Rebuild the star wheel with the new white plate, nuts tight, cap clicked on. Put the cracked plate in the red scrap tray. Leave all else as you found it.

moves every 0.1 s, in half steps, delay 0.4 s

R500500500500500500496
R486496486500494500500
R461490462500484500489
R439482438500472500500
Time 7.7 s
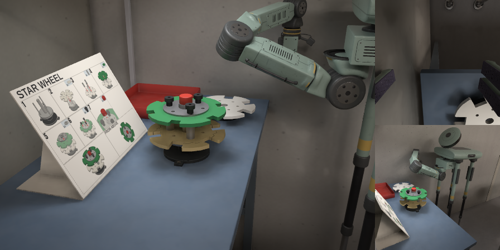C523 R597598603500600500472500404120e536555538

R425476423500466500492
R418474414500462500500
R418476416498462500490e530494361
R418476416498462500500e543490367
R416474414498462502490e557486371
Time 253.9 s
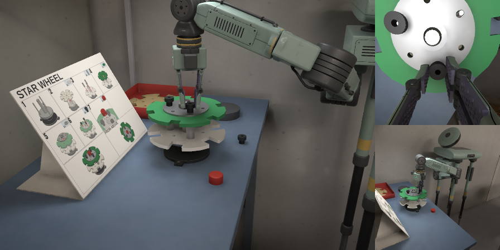C523 R501585490500600500599500486025e577556455

R500500498500614500500e502498500
R500500498500616500500e498504500
R500500498500618500500e502498500
R500500498500616500500e500502498
R500500498500618500500e502496500
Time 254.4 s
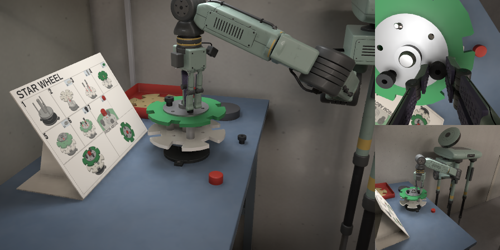C523 R501585490500600500533500406025e577556455

R500500498500618500500e500500500
R500500498500618500500e500500500
R500500498500616500500e500498500
R500500498500616500500e498504500
R500500498500618500500e500498500
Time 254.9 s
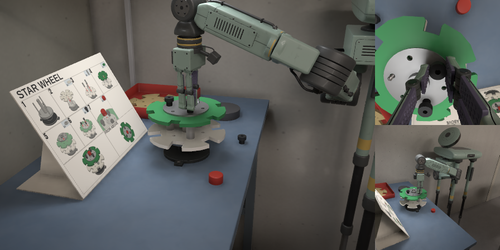C523 R501585490500600500439500421025e577556454

R498500498500616500500e498502500
R498500500498614500500e500496502
R498500500498618500500e502500500
R500502500500618500500e504492501
R500502500500616500500e500500500
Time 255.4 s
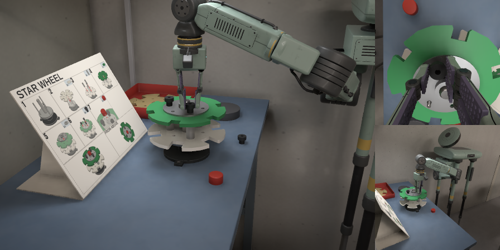C523 R501586490500600500404500529025e577557454

R500502500500616500500e490516498
R500500500500618500500e486522498
R500500500500600500510e498500500
R500500500500520500508e510478504
R500500500500430500500e515468506
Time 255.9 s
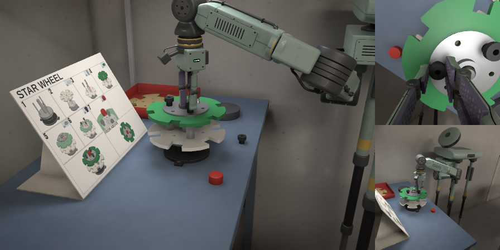C523 R501586490500600500483500598025e577558454

R500500500500390500500
R500500500500382500500
R500500500500380500500
R500500500500380500500e502496500
R500500500500384500500e500504498
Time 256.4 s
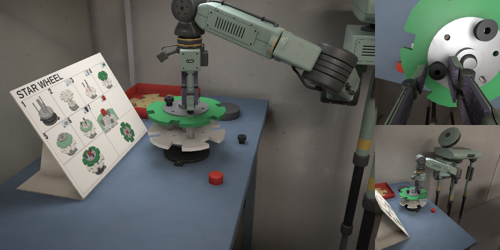C523 R501586490500600500478500597033e579554455

R500500500500382500500e498504500
R500500500500382500500e500502500
R500500500500382500500e500502500
R500500500500380500500e500500500
R500500500500382500500e500500500
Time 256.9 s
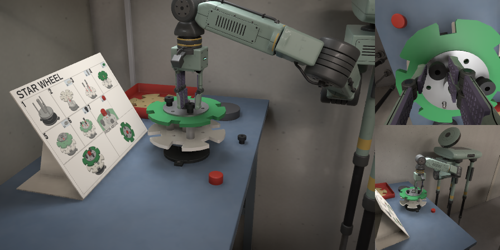C523 R501586490500600500402500522033e580552455

R500500500500382500500e498502500
R500500500500384500500e500502500
R500500500500380500500e500498500
R500500500500380500500e500500500
R500500500500382500500e500500500
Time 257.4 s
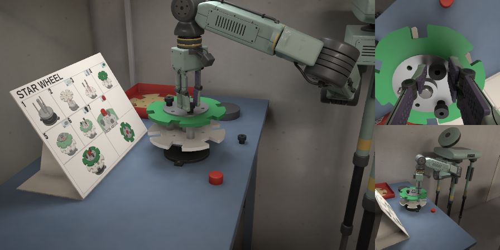C523 R501586490500600500436500423033e580552455

R500500500500382500500e498502500
R500500500500384500500e498500500
R500500500500382500500e500500500
R500500500500380500500e500500500
R500500500500382500500e500500500
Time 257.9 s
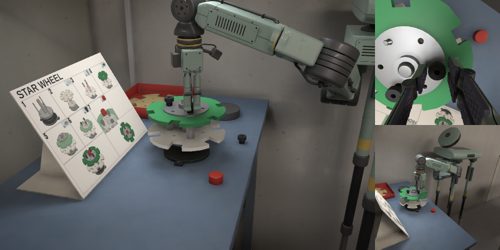C523 R501586490500600500542500409033e579552455

R500500500500382500500e500502500
R500500500500382500486e500502500
R500500500500384500500e502498500
R500500500500390500500e502496500
R500500500500430500500
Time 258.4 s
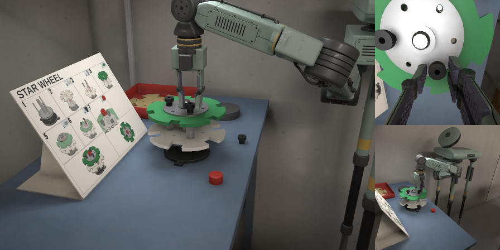C523 R501586490500600500599500486033e579552455

hold
R500500500500496500500
hold
hold
R502500500500550500500
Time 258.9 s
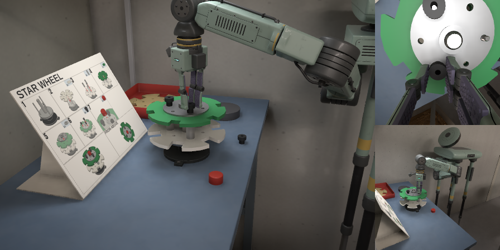C523 R501586490500600501575500566025e580552455

R502500500500600500500e485528494
R502500500500618500500
R502500500500616500500e494508499
R500500500500618500500e500500500
R502500500500616500500e502498500
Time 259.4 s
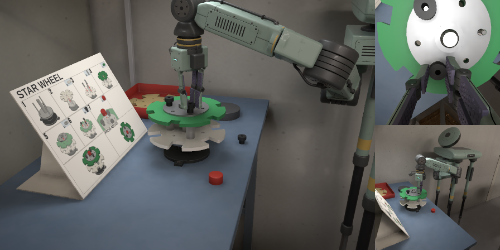C523 R501586490500600500594500535025e578555455

R500500498500620500500e500500500
R500500498500618500500e498504500
R500500498500616500500e500498500
R500500498500618500500e500504498
R500500498500618500500e502498500
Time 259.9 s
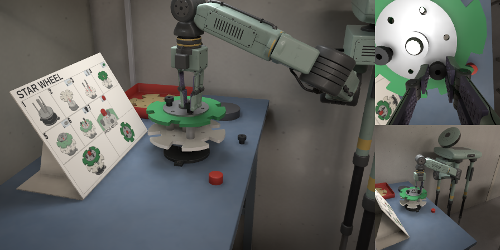C523 R501586490500600500573500431025e577556455

R500500498500616500500e500502500
R500500498500618500500e504494501
R500500498500620500500e502500498
R500500498500618500500e500498500
R500500498500618500500e498502500
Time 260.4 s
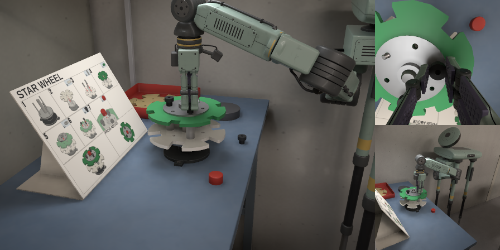C523 R501586490500600500472500404025e577557454

R500500498500616500500e498502500
R498500498500616500500e500498500
R498500500500618500500e498504500
R498500500500616500500e502498500
R500500500500616500500e498504500
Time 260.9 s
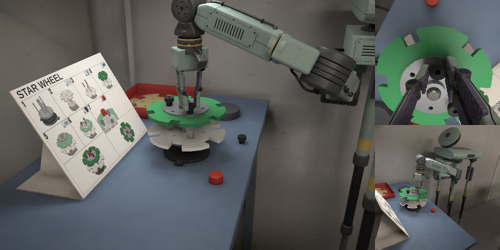C523 R501586490500600500404500473025e578556454

R500500500500620500500e502496500
R500500500500620500500e500500500
R500500500500618500500e490516498
R500500500500616500500e496508499
R500500500500604500510e500496502
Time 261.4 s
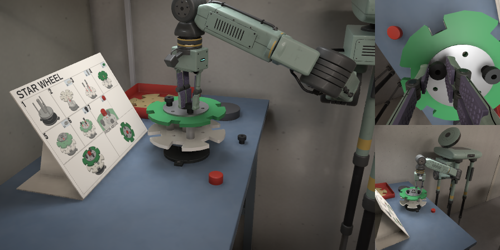C523 R501586490500600500441500581025e578557454

R500500500500518500508
R500502500500432500500e512476504
R500502500500388500500
R500498500500384500500
R500498500500380500500
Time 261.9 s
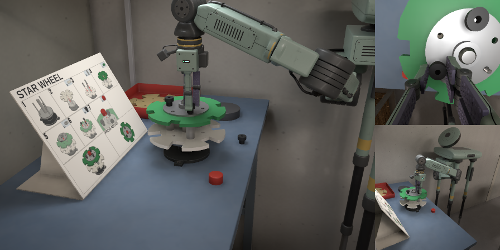C523 R501586490500600501518500598033e577558454

R500500500500382500500e504494501
R500500500500382500500e500500500
R500500500500382500500e498504500
R500500500500382500500e500502500
R500500500500382500500e500498500
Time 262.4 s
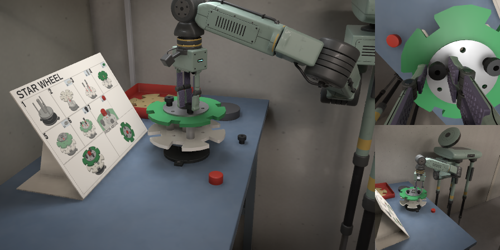C523 R501586490500600500422500562033e580552455

R500500500500380500500e500500500
R500500500500384500500e500500500
R500500500500382500500e498502500
R500500500500382500500e498500500
R500502500500380500500e500498502
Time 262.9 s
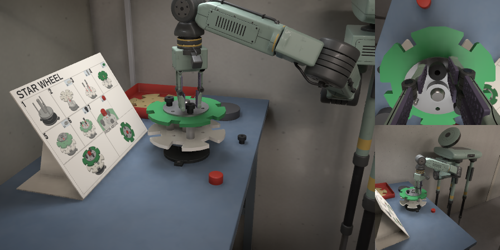C523 R501586490500600500405500468033e580552455

R500500500500382500500e498500502
R500500500500382500500e500500500
R500500500500382500500e498502500
R500500500500382500500e500500500
R500500500500382500500e502498500
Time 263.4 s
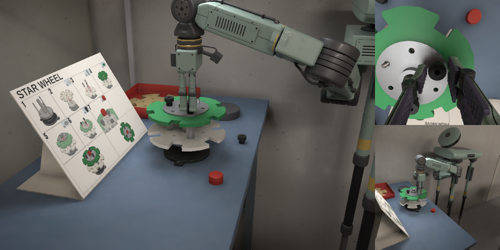C523 R501586490500600500487500401033e580552455

R500500500500384500500e500500500
R500500500500382500500e500500500
R500500500500380500500e500502498
R500500500500382500482e500502498
R500500500500382500500e502500500
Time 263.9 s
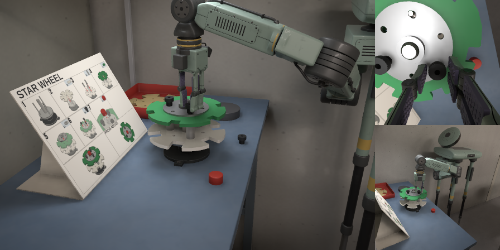C523 R501586490500600500583500444033e580552455

R500500500500398500500e502500500
R500500500500482500500e502502498
R500500500500570500500
R500500500500610500500e487528494
R500500500500616500500
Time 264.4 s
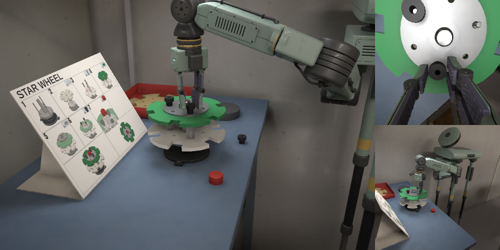C523 R501586490500600500583499556026e580552455

R502500500500618500500e492518497
R502500500500620500500e504492501
R502500500500618500500e504494501
R502500500500618500500e504492501
R502500500500618500500e502496500
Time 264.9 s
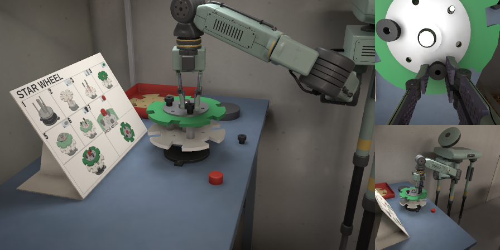C523 R501586490500600500595500470025e577558454

R502500498500618500500e500498500
R500500498500618498500e500502500
R500500498500618498500e498504500
R500500498500618500500e502498500
R500500498500620500500e500504498
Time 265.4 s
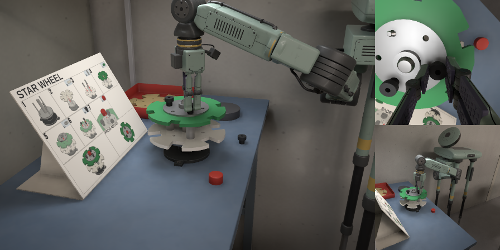C523 R501586490500600500527500404025e578556454

R500500498500620500500e502496500
R500500498500616500500e498502500
R500500498500618500500e502498500
R500500498500616500500e500500500
R500500498500620500500e498500500
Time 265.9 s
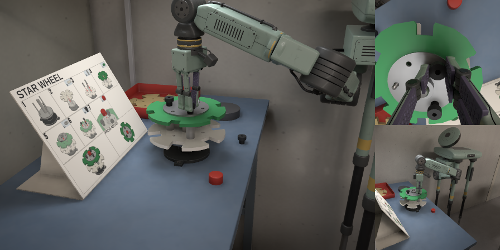C523 R501586490500600500418500442025e578556454

R498500498500618500500e500498500
R498500498500616500500e496504499
R498500500500618500500e500498502
R500500500500622500500e496502501
R500500500500620500500e502496500
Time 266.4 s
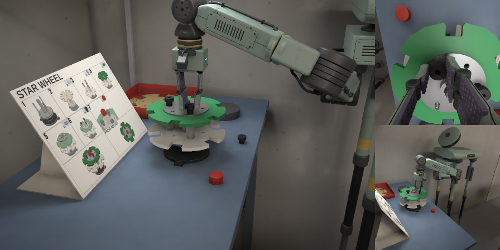C523 R501586490500600500407500538025e578557454

R500500500500602500500e502496500
R500500500500582500500
R502500500500568500500e494516497
R500500500500552500500
R500500500500530500500
